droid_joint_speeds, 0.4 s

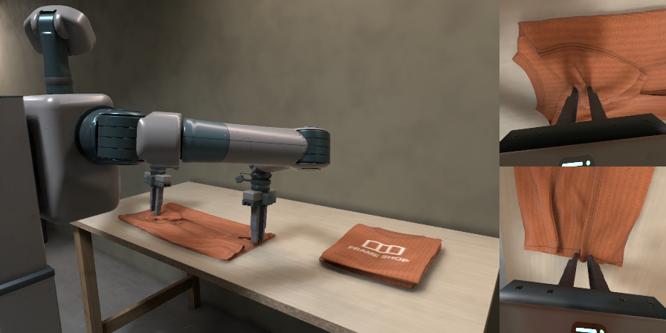R joints 82 41 -101 103 -93 79 -27, 554 -218 26, -13 0 -99, 99 -1 -13, 24. L joints 87 51 -108 108 88 -77 -124, 521 309 29, -16 3 -99, -1 -100 -3, 24. Torso joints 709. Base. Camera -356 -938 503, 76 62 -19, 63 -78 -3

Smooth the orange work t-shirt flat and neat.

[0.00, 0.11, -0.01, 0.32, -0.16, -0.03, 0.23, 0.81, 0.02, 0.19, -0.02, 0.18, -0.29, 0.07, 0.06, 0.82, 0.000, 0.000, 0.000, 0.000]
